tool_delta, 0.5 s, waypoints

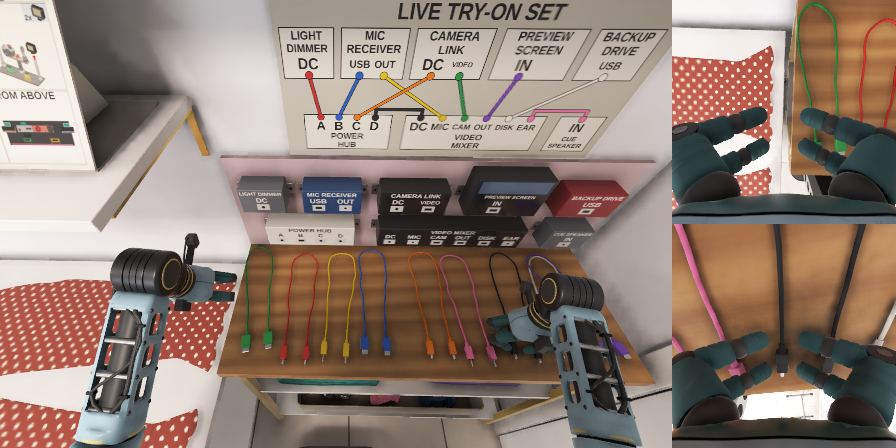R 399 672 232, 0 100 -2, 99 0 -15, 24, tips 19 -20 109, 19 20 109, -19 20 109, -19 -20 109. L -270 564 306, 0 93 37, 100 0 0, 28, tips 19 22 109, 19 -22 109, -19 -22 109, -19 22 109. Base. Head 0 49. Camera 671, 0 75 66, 100 0 0

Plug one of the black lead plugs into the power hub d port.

R500500510500500500501t500500500i500500500m500500500r500500500 L500500500500500500499t500501501i500500500m500500500r500500500 B500500500
